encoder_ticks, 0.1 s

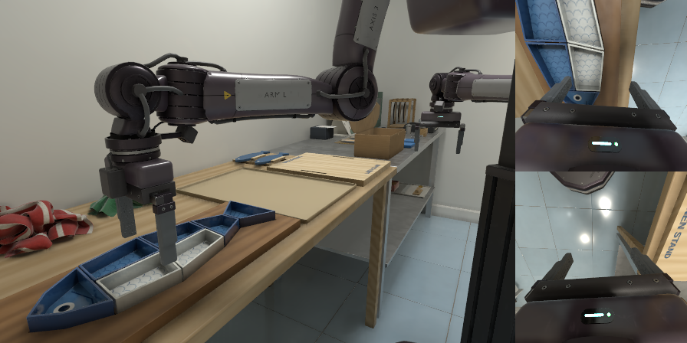R joints -11 1 0 107 13 -96 30, 392 -245 109, 0 0 -100, 68 73 0, 110. L joints -3 9 100 86 15 -96 6, -27 643 109, 0 0 -100, -86 -51 0, 110. Torso joints 836. Base. Camera -477 589 314, 94 -24 -25, -25 -97 -3
1924,2064,2047,3267,2199,951,2394,110,2014,2154,3186,3023,2215,960,2118,110,836,0,0,2048

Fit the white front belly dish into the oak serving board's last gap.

done
